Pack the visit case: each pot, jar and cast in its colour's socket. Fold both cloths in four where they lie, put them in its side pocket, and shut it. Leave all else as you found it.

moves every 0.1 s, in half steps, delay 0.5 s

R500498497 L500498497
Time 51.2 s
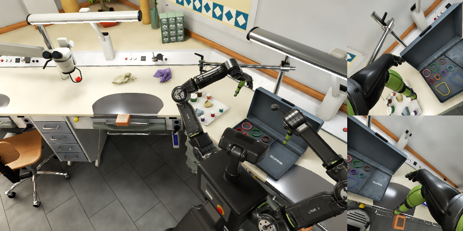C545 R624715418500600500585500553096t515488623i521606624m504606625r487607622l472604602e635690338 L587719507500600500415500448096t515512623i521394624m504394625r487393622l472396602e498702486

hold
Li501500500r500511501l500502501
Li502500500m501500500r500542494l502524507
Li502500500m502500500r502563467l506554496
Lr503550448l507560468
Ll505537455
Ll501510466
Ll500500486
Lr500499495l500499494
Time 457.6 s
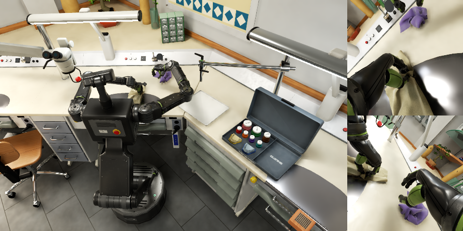C545 R448778638471594519421465551028t515525624i524568625m506568625r490540566l479539560e506754549 L414806617500600501483500401000t516458622i523444624m506444623r490458558l478459553e333743590

Lm500514493
Lm501510495
Lt503474486i496517493
Li496518493m500510495
hold
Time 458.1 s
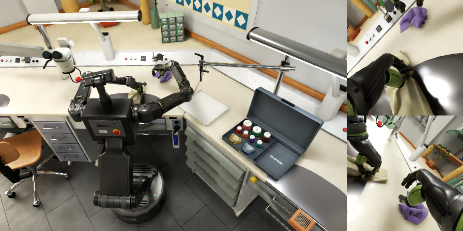C545 R448778638471594519421465551028t515525624i524568625m506568625r490540566l479539560e506754549 L414805617500600501483500401000t516456621i524444625m504448622r490457556l478458551e333743590

Lt503473485m500511494
Lt502472485i494518492
hold
Lm497512494
Lt501472485i491516493
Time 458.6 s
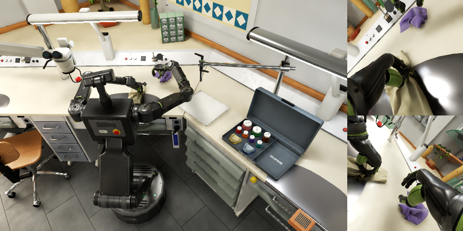C545 R448778638471594519421465551028t515525624i524568625m506568625r490540566l479539560e506754549 L414805617500600501483501401000t517456622i525444625m506449622r490457556l478458551e333743590

hold
hold
Lt503472485m500512494
hold
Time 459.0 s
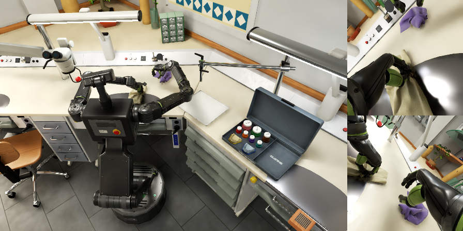C545 R448778638471594519421465551028t515525624i524568625m506568625r490540566l479539560e506754549 L414805617500600501483500401000t518456622i530447625m508448623r490457556l478458551e333743590

L499494499t503471484
L501490499m497513493
L503484497i491516493
L504478496
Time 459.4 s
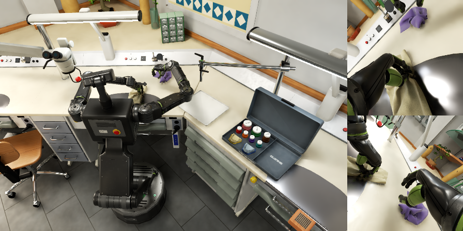C545 R448778638471594519421465551028t515525624i524568625m506568625r490540566l479539560e506754549 L414805617500600501483500401000t517455622i529448625m506449623r490457556l478458551e333743590

L505476497
L505476497t502470484
L505476497
L505476497
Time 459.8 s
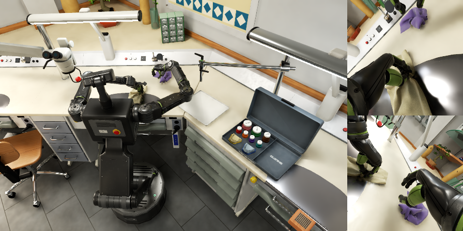C545 R448778639471594519421465551028t515525624i524568625m506568625r490540566l479539560e506754549 L414804617500600500483500401000t518455622i529447625m508449623r490457556l478458551e333742590

L503476497i490517492m496514492
L501476496
L501476496499500499500
L503476497i491518492
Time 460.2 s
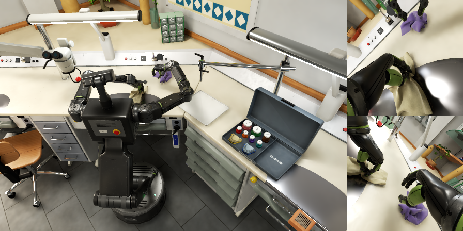C545 R448778638471594519421465551028t515525624i524568625m506568625r490540566l479539560e506754549 L416799617500600501483500401000t518455623i530447625m509448624r490457556l478458551e335740590

L501476499
L501476499
L500482497
L499488499
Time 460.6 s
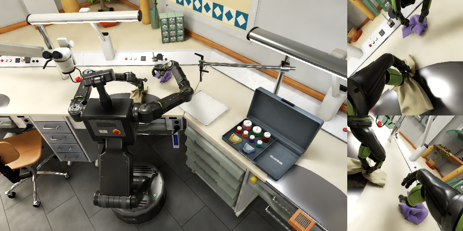C545 R448778638471594519421465551028t515525624i524568625m506568625r490540566l479539560e506754549 L417795616500600500483500401000t517455623i528446626m507449624r490457556l478458551e335738590

L499492499
hold
hold
hold
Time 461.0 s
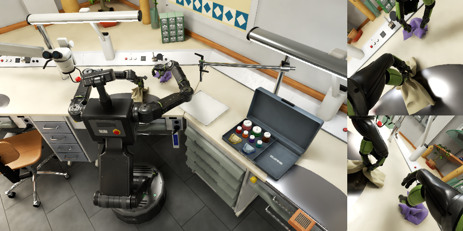C545 R448778638471594519421465551028t515525624i524568625m506568625r490540566l479539560e506754549 L418790616500600500483500401000t517455623i529447626m507449624r490457556l478458551e336736589

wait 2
L497494497
L499490499
L499484499e500484497
L499480499e503484497
L498478496
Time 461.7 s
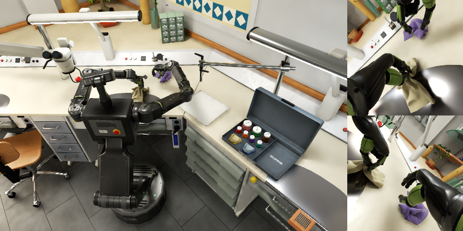C545 R448778638471594519421465551028t515525624i524568625m506568625r490540566l479539560e506754549 L418790616500600500483500401000t517455623i529447626m507449624r490457556l478458551e336736589

L498478496
L499476499
L499476499
L499478499
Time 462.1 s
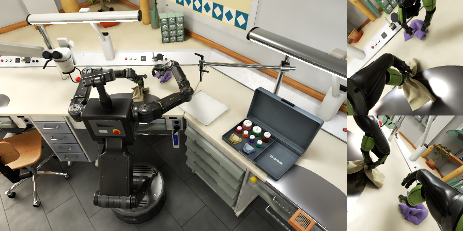C545 R448778638471594519421465551028t515525624i524568625m506568625r490540566l479539560e506754549 L418787616500600500483500401000t517455623i529447626m507449624r490457556l478458551e336733589

L499478499
L499482499
L499488499
L497494497
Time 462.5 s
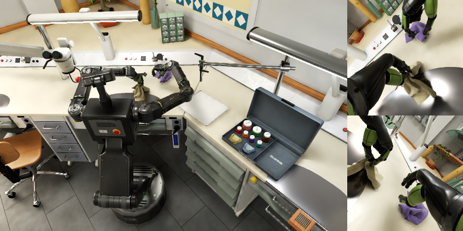C545 R448778638471594519421465551028t515525624i524568625m506568625r490540566l479539560e506754549 L418783616500600500483500401000t517455623i529447626m507449624r490457556l478458551e336731588

hold
hold
L499498499
hold
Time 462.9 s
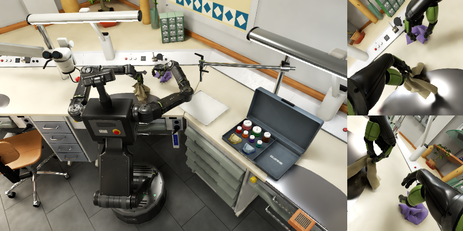C545 R448778638471594519421465551028t515525624i524568625m506568625r490540566l479539560e506754549 L418779616500600500483500401000t517455623i529447626m507449624r490457556l478458551e336730588

hold
L497502497
L497508497
L496514499
L496518499
L497522497
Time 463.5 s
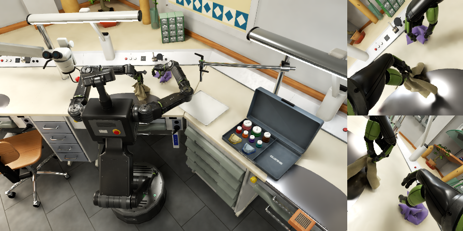C545 R448778638471594519421465551028t515525624i524568625m506568625r490540566l479539560e506754549 L418779616500600500483500401000t517455623i529447626m507449624r490457556l478458551e336730588

L497522497
L497520497
L496520499
L496522499
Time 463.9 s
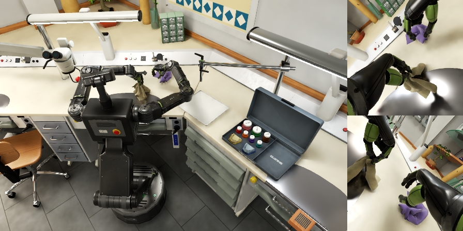C545 R448778638471594519421465551028t515525624i524568625m506568625r490540566l479539560e506754549 L418782616500600500483500401000t517455623i529447626m507449624r490457556l478458551e336731588

L496522499e501508501
L496520499
L496520499
L494522497
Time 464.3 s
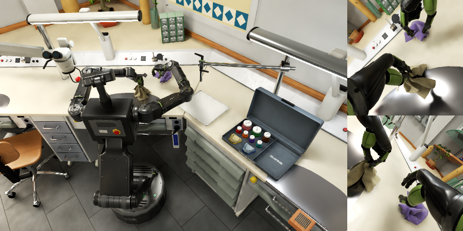C545 R448778638471594519421465551028t515525624i524568625m506568625r490540566l479539560e506754549 L418787616500600500483500401000t517455623i529447626m507449624r490457556l478458551e335734589

L494522497
L494520497
L496520499
L493520499
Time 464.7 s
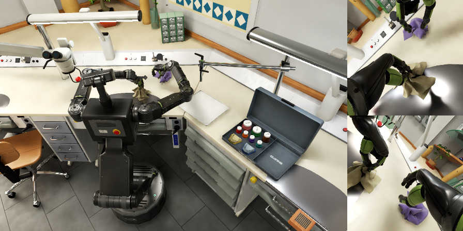C545 R448778638471594519421465551028t515525624i524568625m506568625r490540566l479539560e506754549 L417792616500600500483500401000t517455623i529447626m507449624r490457556l478458551e335736589

L492520500
L492518500
L492516500
L490518499
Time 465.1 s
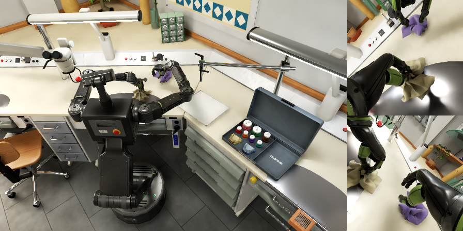C545 R448778638471594519421465551028t515525624i524568625m506568625r490540566l479539560e506754549 L416797616500600500483500401000t517455623i529447626m507449624r490457556l478458551e335739590

L490518499
L492512500
L494508500
Lt501479489i491513494m498510495r500501502l501500501e503496500
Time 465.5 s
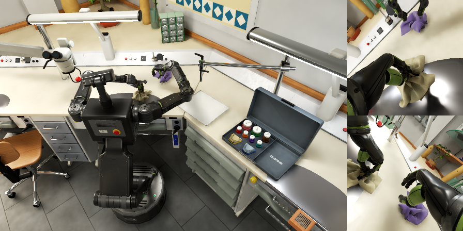C545 R448778638471594519421465551028t515525624i524568625m506568625r490540566l479539560e506754549 L415801617500600500483500401000t517455623i529447626m507449624r490457556l478458551e334742590

Lt499495498i493504498m499501499r500502506l500501503
Lt498508501i496497499m500494501r500502505l501503506
Lt499510502i498497499m502493502r500501507l501502507
Lt499510502i499497499m501494502r500501505
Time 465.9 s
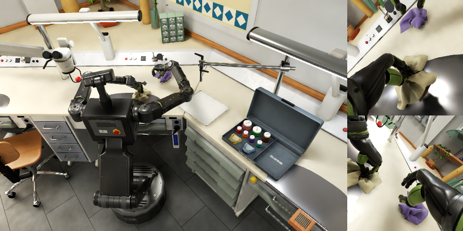C545 R448778638471594519421465551028t515525624i524568625m506568625r490540566l479539560e506754549 L414805617500600500483500401000t517455623i529447626m507449624r490457556l478458551e333744590

Lt499511501i499494500m501494501r500501503l500500502
Lt500509501i500495501r500500501l500500501
Lt500508501i500498501m500495501
hold
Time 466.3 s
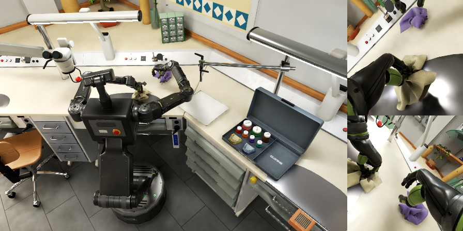C545 R448778638471594519421465551028t515525624i524568625m506568625r490540566l479539560e506754549 L414805617500600500483500401000t516458623i524444625m506445624r490459561l479461556e333743590

Lt501506500i501496500m500494500
hold
Li501495500
Lt500501499m500499500
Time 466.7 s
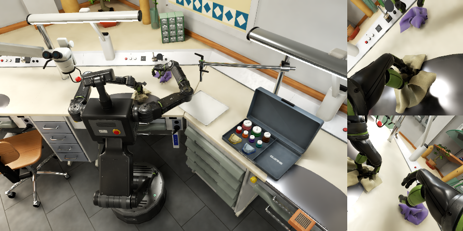C545 R448778638471594519421465551028t515525624i524568625m506568625r490540566l479539560e506754549 L414805617500600500483500401015t514469625i523439625m507439625r490460566l479461559e333743590

Lt500495499i500501500m500501500
Lt501488498i499505499m499505499r500500498l500500498
Lt502480495i498510497m499508497r500500497
Lt502477492i498511496m499510496l501500497
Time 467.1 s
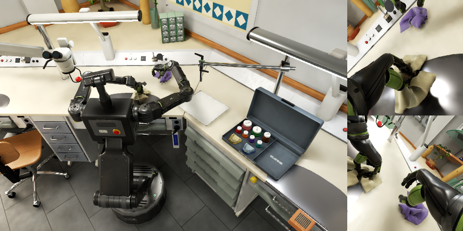C545 R448778638471594519421465551028t515525624i524568625m506568625r490540566l479539560e506754549 L414805617500600500483500401024t515474625i524436625m507434625r490460566l479461560e333743590

Lt501486495i499507498r500500498
Lt500498499i500501500m500501500l501500499
Lt500509503i501495501m501494502r500500502l500500502
Lt499517504i501491502m501491503
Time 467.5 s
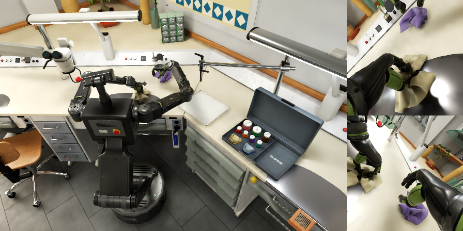C545 R448778638471594519421465551028t515525624i524568625m506568625r490540566l479539560e506754549 L414805617500600500483500401014t516467623i524438625m506437624r490460565l479461559e333743590

Lt499517504i501491502m501491503
Lr500500502l500500502
Ll500500501
Lt500503501i500498500
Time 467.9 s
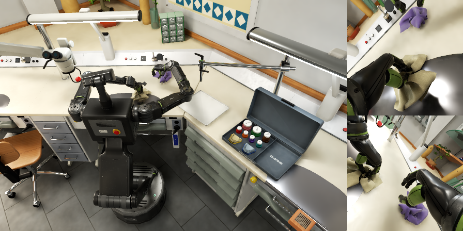C545 R448778638471594519421465551028t515525624i524568625m506568625r490540566l479539560e506754549 L414805617500600500483500401001t516457620i523442624m506441623r490460563l479461557e333743590

Lt500506501i500495500m499496500
Lt500506500i500495500m499495500
Lt501506500i500497500
Lm500499500
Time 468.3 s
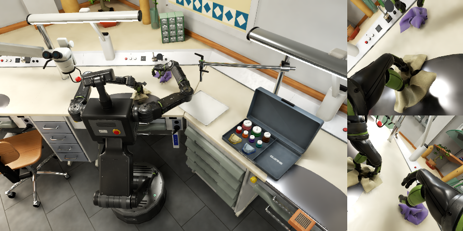C545 R448778638471594519421465551028t515525624i524568625m506568625r490540566l479539560e506754549 L414805617500600500483500401025t515473624i524433625m507433625r490460566l479461560e333743590

Lt501506500i500497500m500497500
Lt500506500
Li500497500
Li500497500
Lt500505500i500494500m500497500
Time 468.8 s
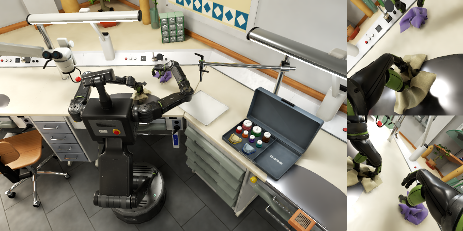C545 R448778638471594519421465551028t515525624i524568625m506568625r490540566l479539560e506754549 L414805617500600500483500401034t515478624i524429625m506429625r490460566l479461559e333743590

Lt500505500
Lt500507500i500495500m500494500
Lt500506500
Li500499500
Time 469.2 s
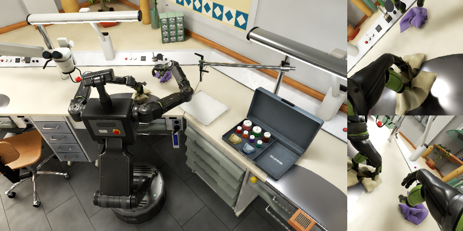C545 R448778638471594519421465551028t515525624i524568625m506568625r490540566l479539560e506754549 L414805617500600500483500401041t515483624i524427625m506426625r490460566l479461559e333743590

Lt500502500
Lt500503499i500497500m500497500
hold
Lt500506500i500494500m500494500
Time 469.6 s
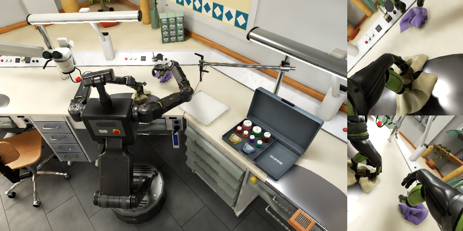C545 R448778638471594519421465551028t515525624i524568625m506568625r490540566l479539560e506754549 L414805617500600500483500401053t515489624i524420625m506421625r490460566l479461559e333743590

hold
hold
hold
Lt501500500
Lt501499500m501499500
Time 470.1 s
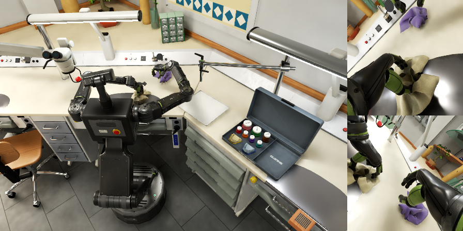C545 R448778638471594519421465551028t515525624i524568625m506568625r490540566l479539560e506754549 L414805617500600500483500401060t515493623i524417625m506417625r490460566l479461559e333743590

L497496497t500498500
L491484498
L487470499t500498500
L484464499m499500500
L482464500501500499500t500498500i500501500
L470474500501500493500t500498500m500501500
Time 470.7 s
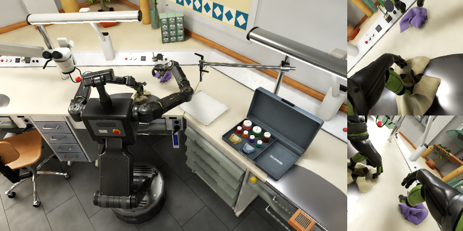C545 R448778638471594519421465551028t515525624i524568625m506568625r490540566l479539560e506754549 L414805617500600500483500401067t515496624i524413625m507413625r490460566l479461559e333743590

L459484501498498487500
L452490503496498483500t500494500i500503500m500503500r500500499l500500499
L452490503498498482500t500498500i500502500r499500500l501500500e433506488
L453490504498498482500t500494500i500503500m500503500l501500500
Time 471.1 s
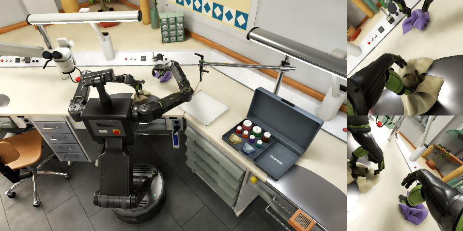C545 R448778638471594519421465551028t515525624i524568625m506568625r490540566l479539560e506754549 L411799617501600500483500401066t515494624i524414625m506413625r490460566l479461559e329740590

L453490504496498483500t500499500i500501500m500501500l500500501
L452490503496498483500t499500500m500501500
L456490501498498485500
L473494500498498490500
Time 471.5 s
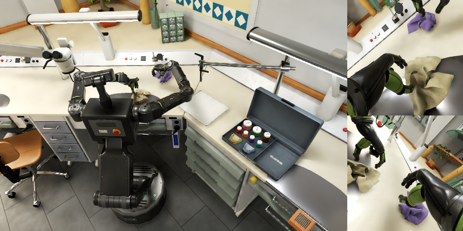C545 R448778639471594519421465551028t515525624i524568625m506568625r490540566l479539560e506754549 L402796618512599499484501401059t516490624i524416625m506415625r490460566l479461559e315741588

L490496499t500501500
L499498499
hold
L500498500t500499500i500501500
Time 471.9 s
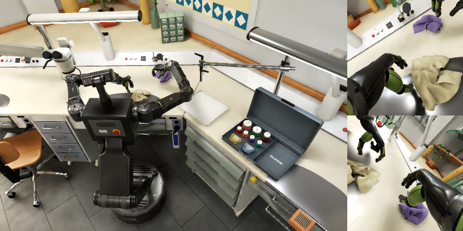C545 R448778638471594519421465551028t515525624i524568625m506568625r490540566l479539560e506754549 L393794619524597497486500401057t515489624i524417625m506417625r490460566l478461560e302743584

L504498504501500501500t500494500i500503500m500503500r500500499l500500499
L510500509502500504500t500495500i500505500m500505500r501500500
L519502517502498510500t500492500
L526502525502498513500t501483497i499509499m500508498r500500497l501499498
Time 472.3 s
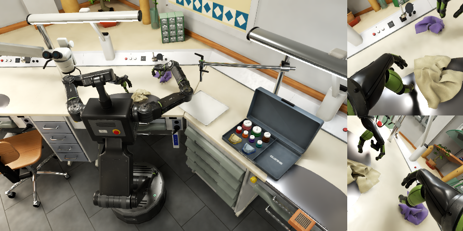C545 R448778639471594519421465551028t515525624i524568625m506568625r490540566l479539560e506754549 L393794619526597496486500401057t515489624i524417625m506417625r490460566l478461560e300744583

L530500529501498514500t500498500i500502500m500502500r499500500l501500500
L529500528501496514500t501491499i500507500m500507499r500500499l501500499e559482515
L530502527504496514500t500503502i500503501m500503501r500500502l500500502
L528504525504498514500t500496500i500503500m500503500r500499500l500500501
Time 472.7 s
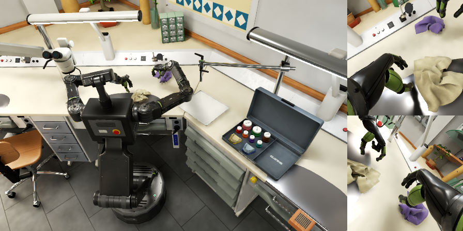C545 R448778638471594519421465551028t515525624i524568625m506568625r490540566l479539560e506754549 L395795621522598497487500401047t515484624i524421625m506421625r490460566l478461559e304743585

L522508520502498510500t501485496i499508498m500507498r500499498l500500498
L514512515502498507500t500499500i500502500m500501500r500500501l501500500
L510516509502498507500t500499500i500503500m500502500r500501500l500500499
L510518507502498507500t499508502i501497501m500497501r500500502l500500502
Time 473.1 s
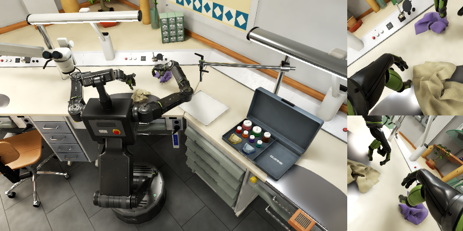C545 R448779639471594519421465551028t515525624i524568625m506568625r490540566l479539560e506754549 L401795628511599499489500401031t516474624i523429625m506428625r490460565l479461558e317740588

L512518508t499505501i501499500m500501501r500500501
L509518508502498504500t500503501i500499500m500499501
L507514504502500504500t500502500m500501500
L503506503t500501500m500501500
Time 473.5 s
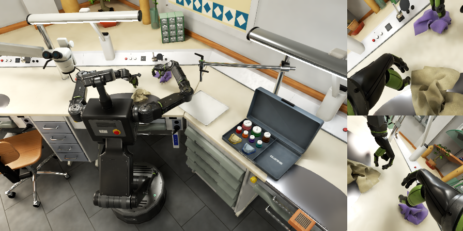C545 R448778639471594519421465551028t515525624i524568625m506568625r490540566l479539560e506754549 L405798632504600500490500400023t516470623i523432625m506431624r490460565l479461558e325741590

L501500501501500501500
hold
hold
L497498497
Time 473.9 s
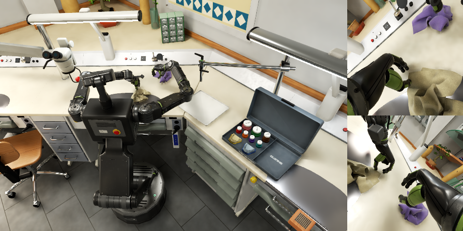C545 R448778638471594519421465551028t515525624i524568625m506568625r490540566l479539560e506754549 L407802634501600500491500400028t515474624i524432625m506430625r490460566l479461560e330743590

hold
L497502500
L497504500
L499506499
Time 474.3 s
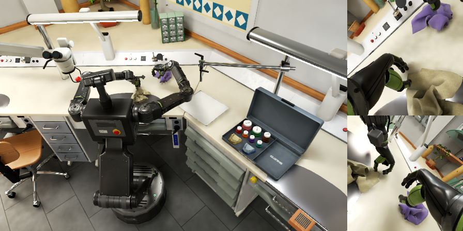C545 R448778638471594519421465551028t515525624i524568625m506568625r490540566l479539560e506754549 L408803634500600501491501400028t515475624i523431625m506432625r490460566l479461560e331743590

L499506499
L499506501
L499504501
L499502499
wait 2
